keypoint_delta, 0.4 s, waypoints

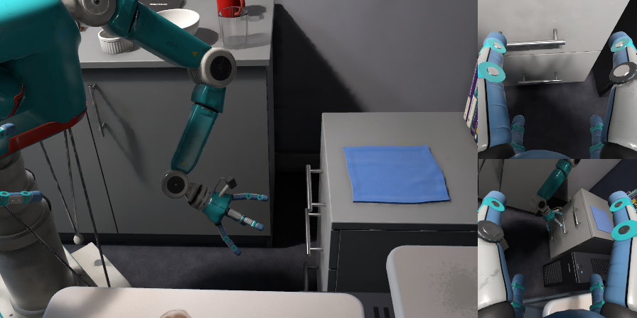R -373 469 616, 44 43 79, 83 13 -54, 126, tips 0 -73 123, 72 0 123, 0 72 123, -72 0 123. L -22 924 973, 83 55 -13, 28 -59 -75, 126, tips 0 73 123, 73 0 124, 0 -73 123, -73 0 123. Camera 1056, -3 60 80, 100 6 0

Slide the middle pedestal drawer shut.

done
